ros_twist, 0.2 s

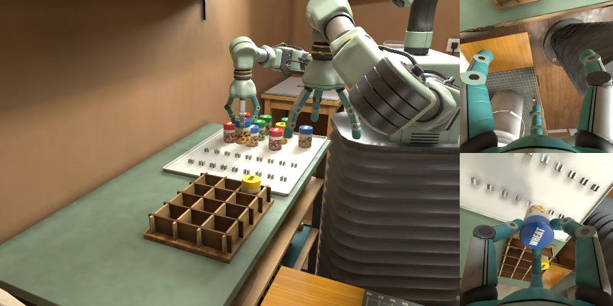R 493 -196 195, 0 0 -100, -88 48 0, 48, tips 0 -32 146, 28 17 146, -27 16 146. L 304 256 327, 0 0 -100, 0 -100 0, 142, tips 0 82 147, 71 -41 147, -71 -41 147. Base. Camera 444 1089 594, 7 -93 -37, -100 -7 0

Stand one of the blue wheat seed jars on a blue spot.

right_twist: {linear: {x: 0.035, y: 0.280, z: 0.002}, angular: {x: 0.00, y: 0.00, z: 0.00}}
right_gripper: {position: 0.034}
right_thumb: {thumb_x: 0.000, thumb_y: 0.000, thumb_z: 0.000}
right_index: {index_x: 0.000, index_y: 0.000, index_z: 0.000}
right_middle: {middle_x: 0.000, middle_y: 0.000, middle_z: 0.000}
left_twist: {linear: {x: 0.000, y: 0.002, z: 0.000}, angular: {x: 0.00, y: 0.00, z: 0.00}}
left_gripper: {position: 0.142}
left_thumb: {thumb_x: 0.000, thumb_y: 0.000, thumb_z: 0.000}
left_index: {index_x: 0.000, index_y: 0.000, index_z: 0.000}
left_middle: {middle_x: 0.000, middle_y: 0.000, middle_z: 0.000}
cmd_vel: {linear: {x: 0.000, y: 0.000}, angular: {z: 0.00}}
